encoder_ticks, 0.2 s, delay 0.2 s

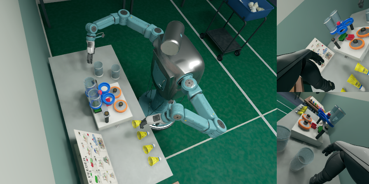R joints 105 61 -89 81 116 -64 -47, 586 -328 183, 1 0 -100, 50 87 0, 85, tips 15 -3 124, 21 97 126, 4 97 125. L joints 83 92 -42 125 94 -77 21, 437 370 302, 0 0 -100, -97 26 0, 71, tips 15 -4 125, 21 -90 126, 4 -90 125. Torso joints 190. Base. Camera 788 657 1330, -31 -43 -85, -91 40 13
3240,2747,1031,2967,3370,1321,1515,85,15,-3,124,21,97,126,4,97,125,2994,3095,1575,3473,3120,1170,2284,71,15,-4,125,21,-90,126,4,-90,125,190,0,0,2048

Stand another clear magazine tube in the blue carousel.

3237,2746,1031,2960,3373,1319,1509,85,15,-4,124,21,97,126,4,97,125,2995,3088,1578,3473,3116,1163,2289,71,15,-4,125,21,-90,126,4,-89,125,190,-33,40,2048
